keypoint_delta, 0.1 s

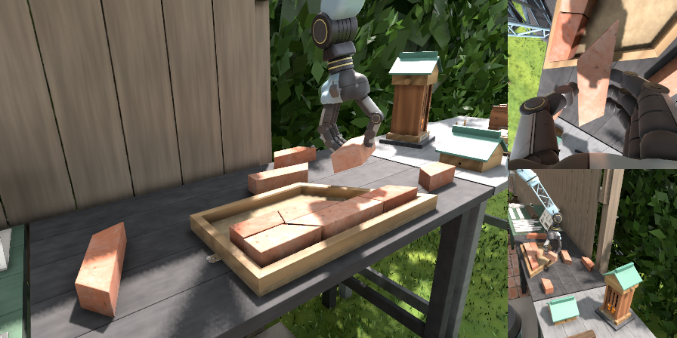R 249 210 805, 20 97 -12, -83 23 50, 48, tips 0 -36 176, 30 35 178, 0 35 178, -30 35 178. Base. Camera 363, -1 33 95, 100 4 0

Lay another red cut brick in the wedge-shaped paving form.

R477504459475497474519495480t500531489i500482496m500483496r500482496 B500500500
